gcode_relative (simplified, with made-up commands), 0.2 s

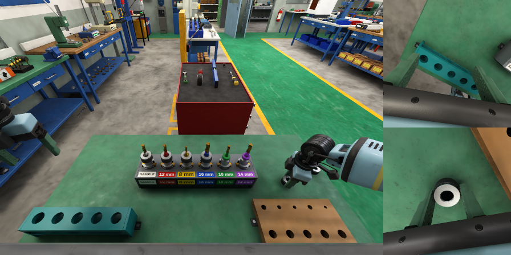R 408 -398 23, 1 1 -100, -91 42 -1, 42. L 352 439 260, 1 1 -100, 35 -94 0, 90. Base. Head 0 42. Camera 94 0 599, 74 0 -67, 0 -100 0

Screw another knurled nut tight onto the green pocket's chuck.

T1 G91 G1 X-3.1 Y9.0 Z26.3 A0.0 B0.0 C5.8 S33.4
